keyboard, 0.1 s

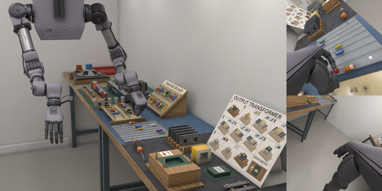R -386 615 1507, -1 100 0, 24 0 -97, 96, tips 15 -12 123, 26 105 124, 5 106 125, -16 106 122, -40 102 103. L -36 658 1950, -9 98 16, -57 -18 80, 0, tips 16 -36 108, 22 -57 109, 5 -45 63, -12 -42 56, -28 -40 51. Base. Camera 1516, 0 27 96, 100 -1 0

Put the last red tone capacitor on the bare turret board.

L> a4 f1 w14 i1
